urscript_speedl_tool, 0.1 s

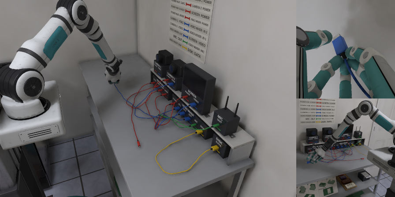R -239 678 1311, -14 74 66, 15 67 -73, 28, tips 0 -44 147, 12 -3 148, 6 9 148, -7 9 148, -12 -3 148. Base. Camera 755, 0 53 85, 100 0 0

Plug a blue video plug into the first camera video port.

speedl(in_tool([0.005, 0.002, 0.000, 0.00, 0.00, 0.00]), a=5)
rq_move(216)
set_thumb([0.000, 0.000, 0.000])
set_index([0.000, 0.000, 0.000])
set_middle([0.000, 0.000, 0.000])
set_ring([0.000, 0.000, 0.000])
set_little([0.000, 0.000, 0.000])
set_base([0.000, 0.000, 0.00])
